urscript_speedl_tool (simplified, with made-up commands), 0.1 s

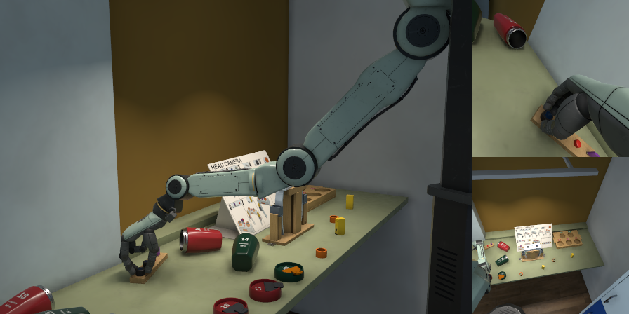R -278 510 1234, 0 100 0, -100 0 6, 22, tips 20 33 149, 31 74 150, 8 73 150, -13 48 80. Base. Camera 1327, 0 16 99, 100 1 0

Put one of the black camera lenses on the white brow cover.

speedl(in_tool([0.000, 0.000, -0.044, 0.00, 0.00, 0.00]), a=5)
rq_move(245)
set_thumb([0.010, 0.023, -0.010])
set_index([0.000, -0.011, 0.000])
set_middle([0.000, -0.013, 0.001])
set_ring([-0.005, 0.001, -0.039])
set_base([0.000, 0.000, 0.00])
